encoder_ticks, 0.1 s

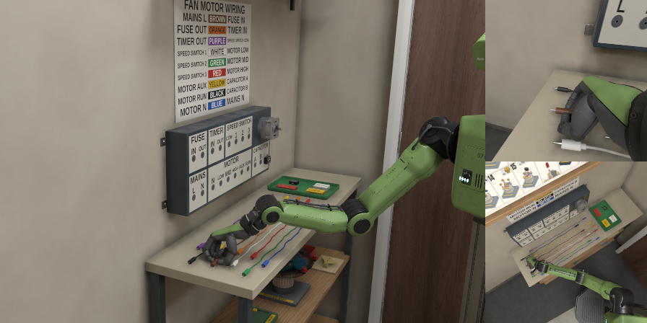R joints 34 18 72 -60 62, 703 -350 -4, 43 25 -87, 56 -83 4, 2, tips 19 33 106, 18 58 108, 6 43 74, -10 40 66. Torso joints 664. Base. Camera 1197 857 647, -42 -87 -25, -91 42 2
2431,2253,2863,1360,2748,2,19,33,106,18,58,108,6,43,74,-10,40,66,664,0,0,2048

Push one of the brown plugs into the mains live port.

2432,2253,2858,1363,2748,0,18,36,107,18,56,108,6,43,74,-10,40,66,664,0,0,2048
